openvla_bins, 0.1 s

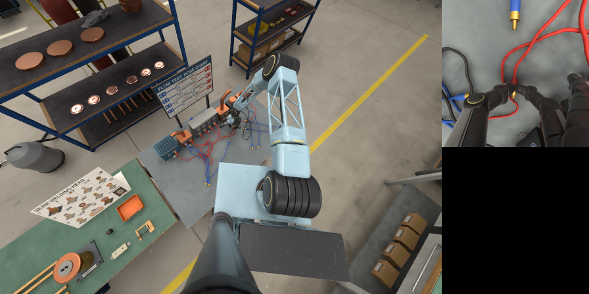R 110 -177 1318, 0 38 92, -95 -30 12, 0, tips 0 -13 175, 30 108 169, 0 8 177, -30 109 168. Base. Head 5 68. Camera 1183, 0 -38 -92

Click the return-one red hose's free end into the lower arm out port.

128 127 125 128 128 128 0 128 128 128 128 128 128 128 128 128 128 128 128 128 128 128 128 128
